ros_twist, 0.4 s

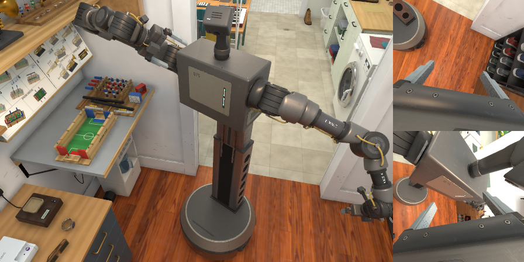R 228 -91 1570, -66 42 -62, -39 51 76, 110. L -67 710 902, -41 -17 -90, -54 84 9, 110. Base. Camera 893 562 2074, -55 -46 -70, -63 78 -2

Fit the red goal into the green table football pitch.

right_twist: {linear: {x: -0.135, y: -0.144, z: 0.129}, angular: {x: 0.24, y: -0.32, z: 0.52}}
right_gripper: {position: 0.110}
left_twist: {linear: {x: 0.000, y: 0.000, z: 0.000}, angular: {x: 0.00, y: 0.00, z: 0.00}}
left_gripper: {position: 0.110}
cmd_vel: {linear: {x: 0.000, y: 0.000}, angular: {z: 0.000}}
